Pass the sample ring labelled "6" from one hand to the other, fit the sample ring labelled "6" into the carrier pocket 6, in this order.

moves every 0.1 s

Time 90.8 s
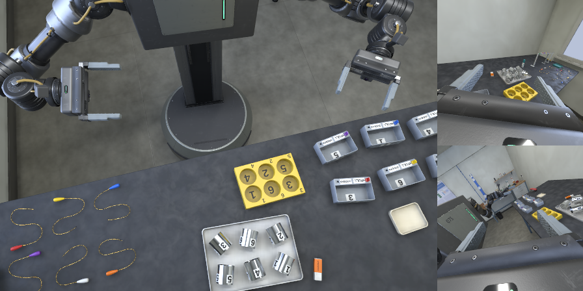C571 R437661337600507504502526404110e339701373 L588675338458507410410506543110e617709448

hold
L498502496501500500500
L494505489502499499496
L488509479504499498500
L482513470507498498492
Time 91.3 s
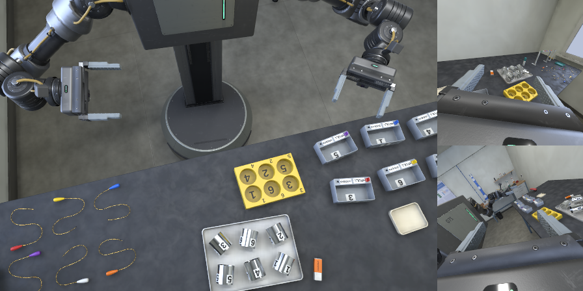C571 R437661337600507504502526404110e339701373 L585678331459512410409505542102e620707444

L479517463508498498500
L476519460509498498497
L475520459510497497500
L475520458510497497496e501493439
L474520459510497497500e491502436
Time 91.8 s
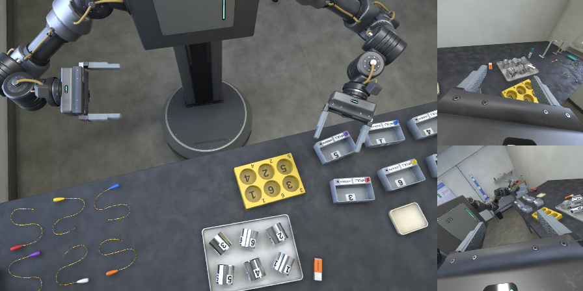C571 R437661337600507504502526404110e339701373 L573687311463527411408503539095e625701418

L473521459510497497496
L473521460510497497500
L471521460511498497496
L471521461511498497500
L470522462511497497496
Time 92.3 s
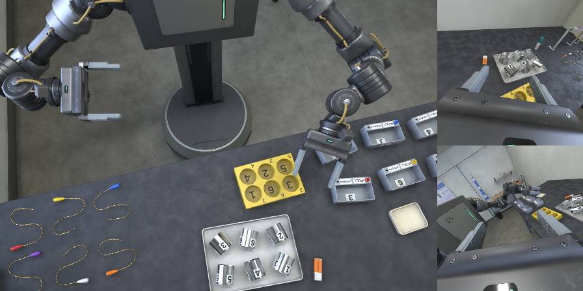C571 R437661337600507504502526404110e339701373 L557700287470547417406500534083e614702385

L469523463511497497500
L467523465512497496495e469485450
L466524467512496496500e468482453
L465524470513496496496e466479455
L463526473513497496500e463479459
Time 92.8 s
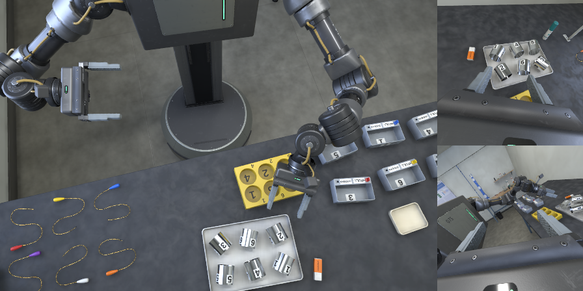C571 R437661337600507504502526404110e339701373 L539713269478566428404500528074e596695360

L462526476513496496496
L463525478513496497500
L465523480512497497500
L472518485509498497500
L480513490507498498500
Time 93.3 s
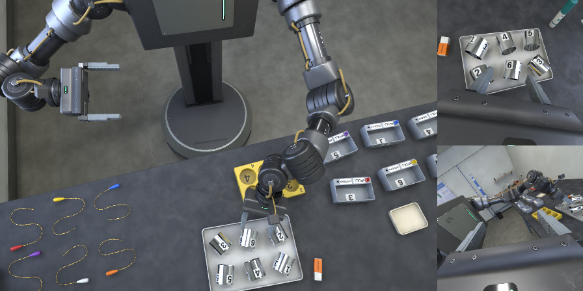C571 R437661337600507504502526404110e339701373 L522725259486581443403500523070e573686343

L489507495
L496502499501499500497
L500500500500500500497
hold
hold
hold
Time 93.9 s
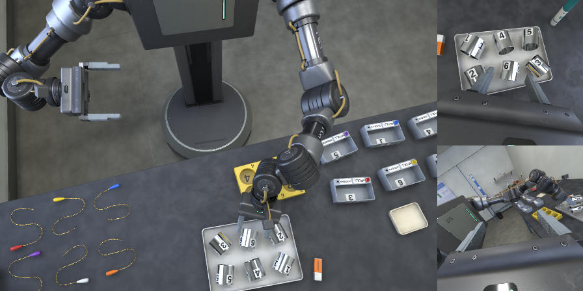C571 R437661337600507504502526404110e339701373 L520726258487582444403500522067e569685341

L499507497
L498514494
L497523491
L497528490500500500500
L498528492
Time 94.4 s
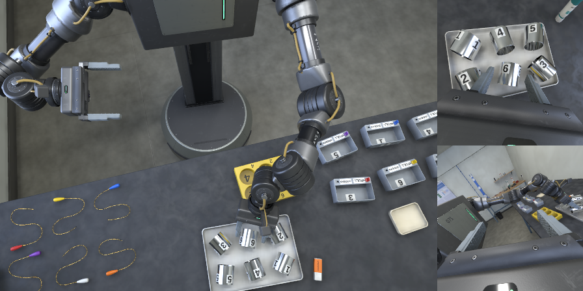C571 R437661337600507504502526404110e339701373 L519735254487582445403500522067e566688341

L499523495
L500517498
L500512500
L500507501
hold
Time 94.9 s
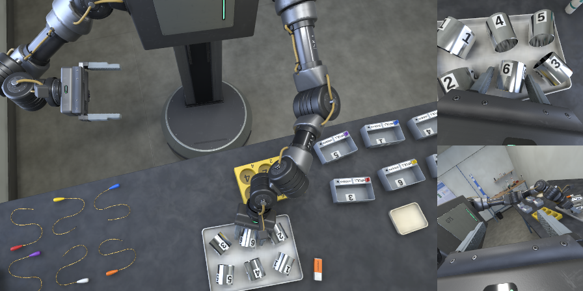C571 R437661337600507504502526404110e339701373 L519743253487582445403500522067e565691342

hold
L500499500500500500460
L500499500500500500460
L500499500500500500460
L500500500500500500460
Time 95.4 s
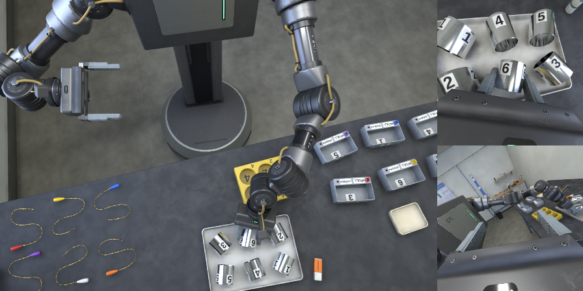C571 R437661337600507504502526404110e339701373 L519744253487582444403500522052e565691342

L500500500500500500490
L500500500500500500490
L500500500500500500490
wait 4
R506503495502500501500 L500491500
R514506489505500503495 L500480501
R524510481508499505500 L501466501
R531513475510499506491 L501456504498501501500
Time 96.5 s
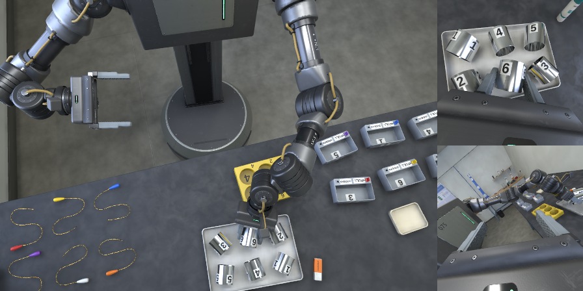C571 R444665331599512506502535406101e342699365 L519733253487582444403500523052e566687341

R536516471511500507500 L501453514493503503500e520497505
R539518469512500508497 L502456525489506505500e532511515
R540518468513499509500 L502465531486507507500
R540517468513499509496 L502473534484508507500
R540518467513500509500 L501477535483508507500
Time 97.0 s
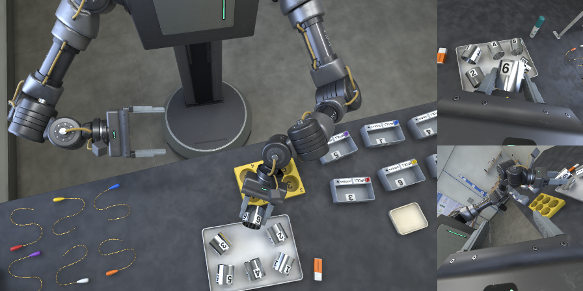C571 R465674314596524513497556417094e360696341 L519713268473564428406498534052e582693350

R540518468513500509496 L501477535484509507500
R539517469513500508500e535481468 L500478534485508507500
R539517468513500508496e534477471 L501479532485507507500
R539517468513500509500e539475472 L501484524488506505500
R540518468513500509496e541471473 L500489516492504503500
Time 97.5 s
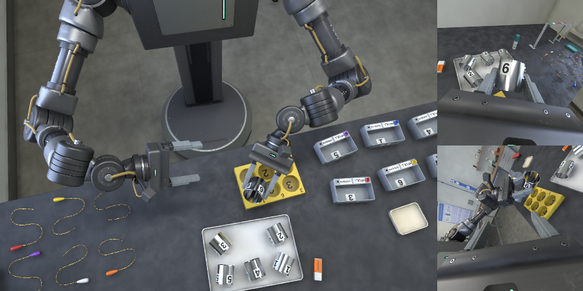C571 R487684298591534522488573433082e382686324 L520703283458542420411498546052e597704367

R539518467513500508500e544470476 L500495508496502502500
R538517467513500508497e550467479 L499498503499501501500
R536515470512500508500e554463482
R533514474510500507500e554461487 L500500500
R525510480507500505500e547467493
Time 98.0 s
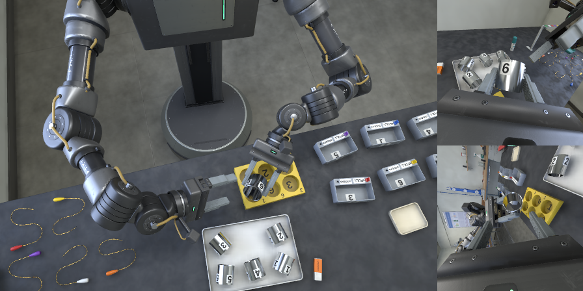C571 R506692282586540532479584450079e409667314 L520703284456540419412498547052e598705370

R516506486505501504500
R507503492 L499499501
R502501497
hold
hold
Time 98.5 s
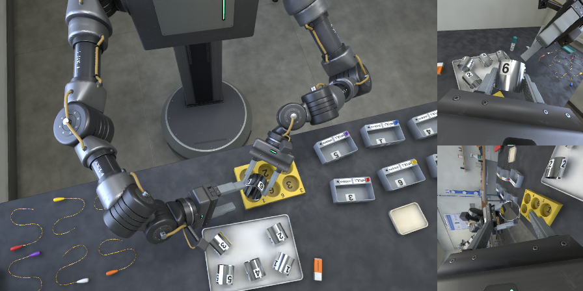C571 R509694279585542533476585453079e419661313 L520702285456540419412498547052e598705370

R508503503500500500497
R516507506
R523510509
R526511510
R521510509
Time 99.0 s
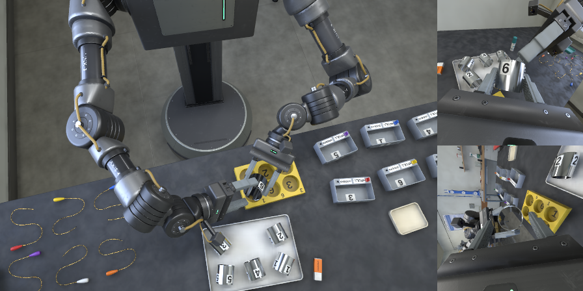C571 R519698283585542533476585453076e424665314 L520702285456540419412498547052e598705370

R514507506
R506503502
hold
R500500500
R500500501499500500460
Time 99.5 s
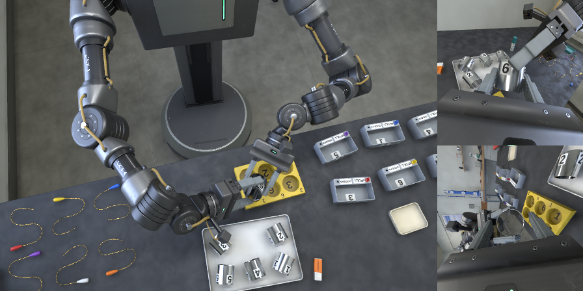C571 R521700284585542533476585453076e426666314 L520702285456540419412498547052e598705370

R500500501499500500460
R500499500500500500460
R500499500500500500460
R500499500500500500490
R500499500500500500490
R500499500500500499490
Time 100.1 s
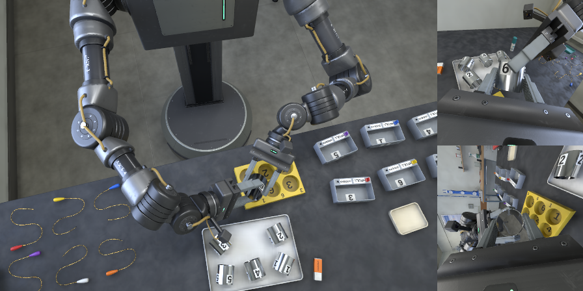C571 R521700284585542532476585453052e426666314 L520702285456540419412498547052e598705370

hold
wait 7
R500498500
hold
hold
hold
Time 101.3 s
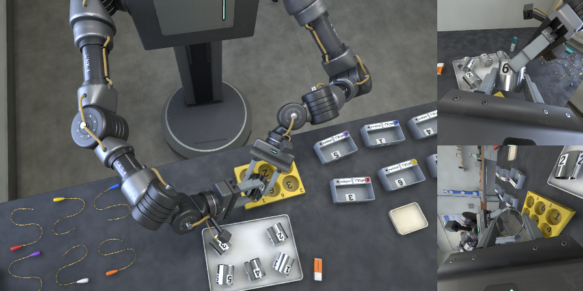C571 R521700284585542532476585452052e426666314 L520702285456540419412498547052e598705370

L500501500500500500528
hold
hold
hold
hold
hold
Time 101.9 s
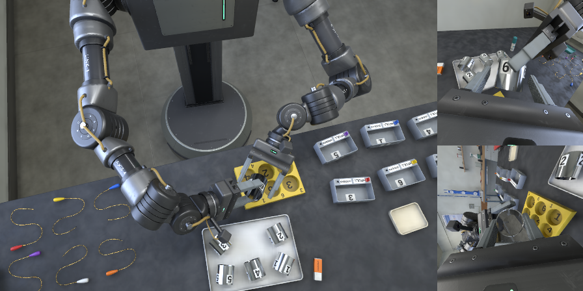C571 R521699284585541532477585453052e426666314 L520703284456540419412498547080e598706370

R498498497 L502498504
R494493491 L505494511
R494492487497500502500 L512489521500500500504
R499495488492500505500 L520485530
R506503495487500507500 L530486533500500500505
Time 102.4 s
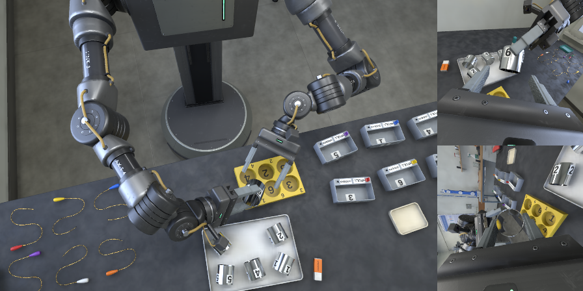C571 R519697280584544531475583450052e429660314 L524699291457540419411498547084e606701373

R512512504484501508500 L541491529
R514517509483501509500 L548496523
R514517510483500509500 L551500517
R515517511483500509500 L553502515
R516517512483500508500 L554502514
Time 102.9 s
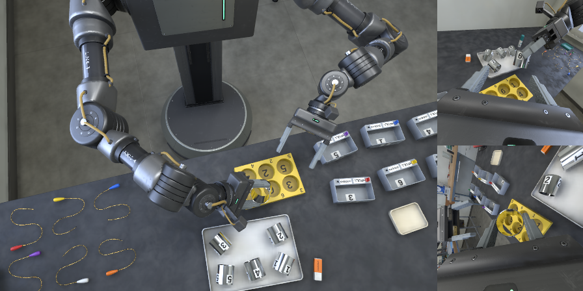C571 R526705282575564514463559428052e427663314 L548696304457540419411498546086e625693398

R515516511483500508500 L552502513500500500503
R515516511483500509500 L548502512
R514516510483501509500 L539501510
R515516510483500509500 L528501507
R515517510483500509500 L516501504
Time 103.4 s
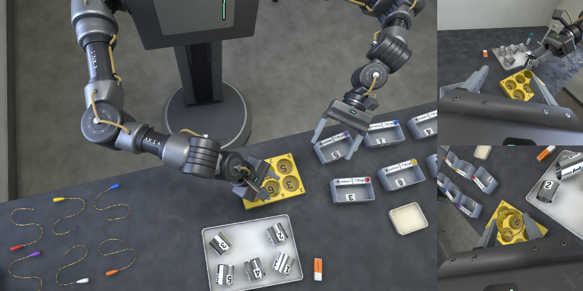C571 R535715289562577489455523414052e434663315 L573697311456540419412498547089e634681420

R515519510483500509500
R512522509486500507500 L501500500
R507525505491500504500 L500500500
R503523503496500502500
R500516501
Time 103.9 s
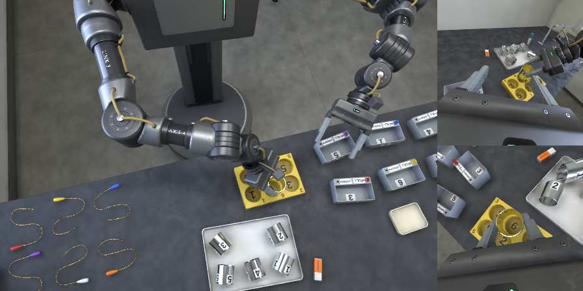C571 R541727292554580472454499411052e442667318 L575697311457540419412498547089e634679422

R499508500
R499504500
hold
hold
hold
R499501499
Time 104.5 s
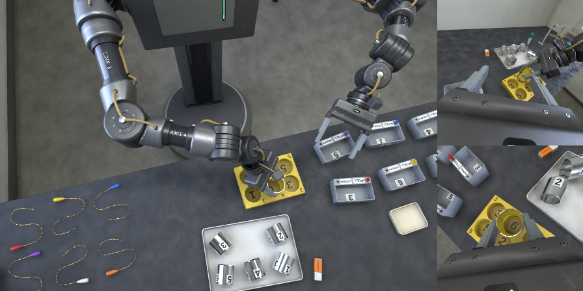C571 R541729292554580472454500411052e442668318 L575697311457540419412498547089e634679422

R498502499
R498503499
R499504500
R499505500
R500506500
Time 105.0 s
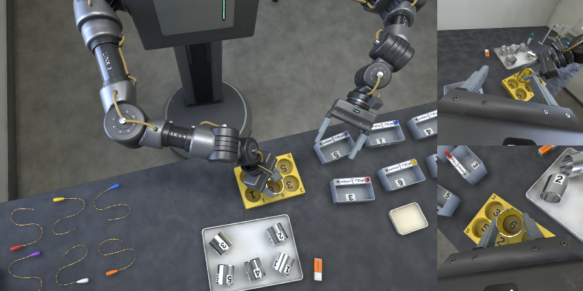C571 R540732292554580472454500411052e442670318 L575697311457540419412498547089e634679422

R500506500
R500505501
R499503500
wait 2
R500499501
hold
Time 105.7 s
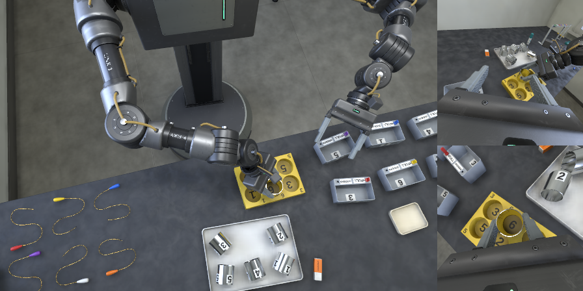C571 R540734292554580472454500411052e442671318 L575697311457540419412498547089e634679422

hold
R500505500
R500509500
R500510500
R500508500
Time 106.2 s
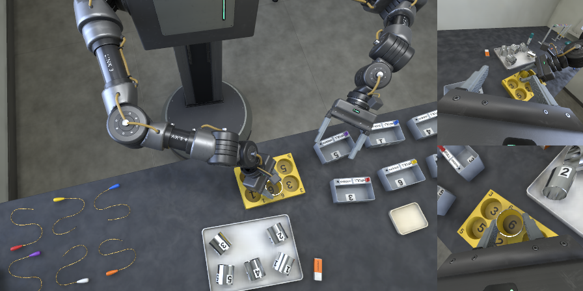C571 R540737292554580472454500411052e442673319 L575697311457540419412498547089e634679422

R499506501
R499505500
R500503500
hold
hold
R500502500500500500520
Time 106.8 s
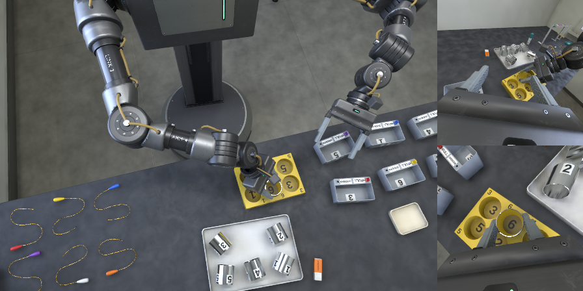C571 R540739292554580472454499411052e442674319 L575697311457540419412498547089e634679422

hold
hold
hold
hold
hold
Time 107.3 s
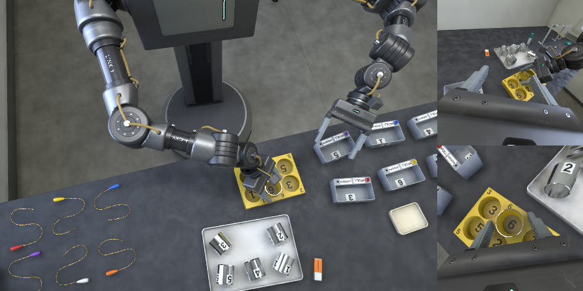C571 R540739292554580472454499411072e442674319 L575697311457540419412498547089e634679422

R499498501
R498492501
R498483501500500500504
R495472502
R492464504500500500514
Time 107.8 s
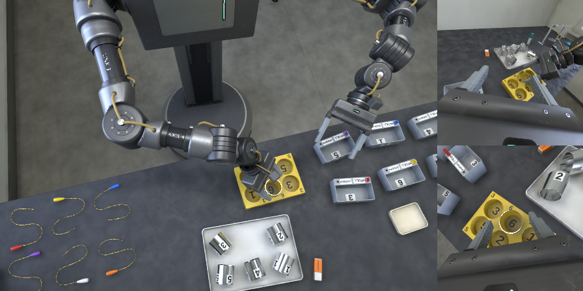C571 R539730293554579472454499411083e440670318 L575697311457540419412498547089e634679422

R489460506
R487462507500500500504
R489470506
R493480504
R497490502
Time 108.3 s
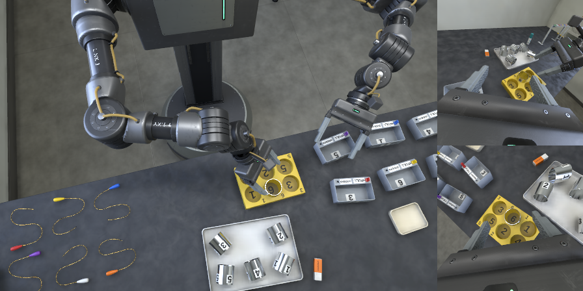C571 R534715296554579471454499411090e435660315 L575697311457540419412498547089e634679422

hold
hold
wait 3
R500501500
hold
hold
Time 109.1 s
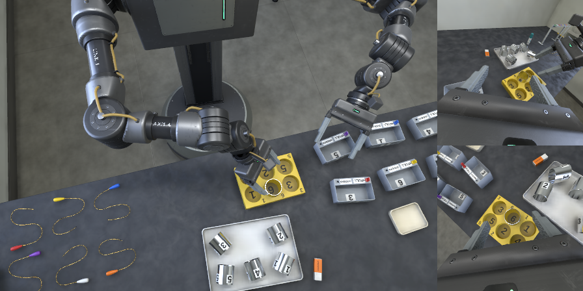C571 R534715296554579472454499411090e435660315 L575697311457540419412498547089e634679422

hold
hold
hold
hold
hold
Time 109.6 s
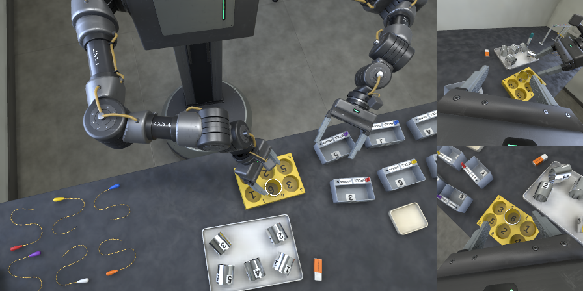C571 R534715296554579472454499411090e435660315 L575697311457540419412498547089e634679422

hold
hold
hold
hold
hold
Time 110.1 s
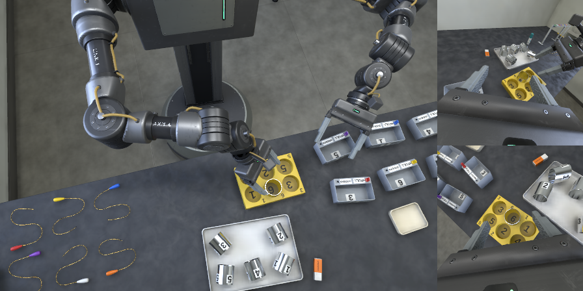C571 R534715296554579472454499411090e435660315 L575697311457540419412498547089e634679422

done
